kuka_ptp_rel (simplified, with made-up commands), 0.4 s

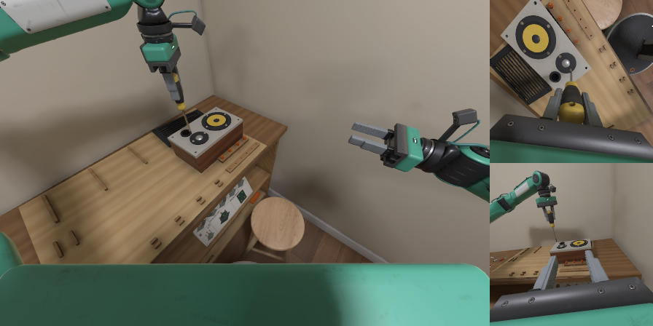R joints 111 101 -117 133 -3 27 86, 448 -283 268, 50 87 0, 87 -50 0, 48. L joints 117 39 -96 95 112 -99 -31, 578 189 310, 0 0 -100, -100 -5 0, 32. Torso joints 553. Base. Head 0 50. Camera 131 -1 538, 63 0 -77, 0 -100 0

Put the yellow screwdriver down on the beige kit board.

R: PTP_REL {A1 0.00, A2 -0.14, A3 0.01, A4 0.06, A5 -0.02, A6 -0.19, A7 0.04}
L: PTP_REL {A1 -0.03, A2 0.13, A3 0.01, A4 0.01, A5 -0.01, A6 0.00, A7 -0.10}
L: GRIP(0.0)
SET_base({forward 2.0, left 0.9, turn_left 2.73})
